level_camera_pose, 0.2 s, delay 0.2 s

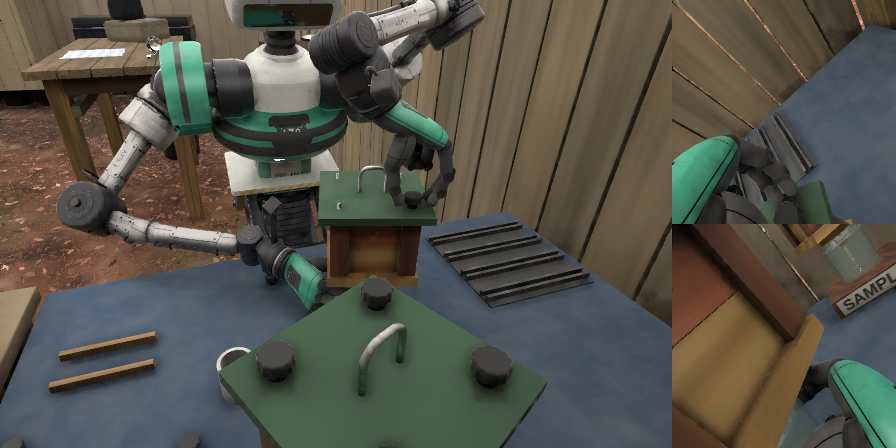R 49 455 559, 97 21 13, 13 0 -99, 79, tips 15 -3 124, 24 91 126, 6 91 125, -10 43 56, -22 42 51. L 112 258 510, -1 100 0, -98 -1 -22, 31, tips 15 -24 124, 23 -70 125, 7 -70 125, -10 -40 66, -21 -39 59. Base. Camera 513, 0 51 86, 100 0 0
R512614390597521513513500401079t500500500i500500500m500500500r500500500l500500500 L528564378499600500402499478031t500500500i500500500m500500500r500500500l500500500 B500500500

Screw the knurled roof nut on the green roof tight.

R512614390597521513513500401064t501536499i499483500m500483498r500499500l501499501 L528564377499600500402499479020t500496500i500507500m500506500r500499499l500500499
